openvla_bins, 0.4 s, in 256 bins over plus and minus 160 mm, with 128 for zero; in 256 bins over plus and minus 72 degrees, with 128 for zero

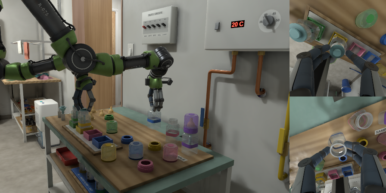R 45 47 1068, -1 98 19, 37 18 -91, 33, tips 0 -26 145, 12 24 147, -12 25 146. L -287 53 1100, -2 98 18, 86 11 -50, 39, tips 0 29 146, 12 -27 147, -12 -28 147. Base. Camera 400, 2 -98 -18

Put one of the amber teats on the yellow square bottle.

63 122 86 127 128 128 38 128 128 128 128 128 128 128 128 128 131 93 160 128 131 128 82 128 128 128 128 129 128 128 131 128 128 128 128
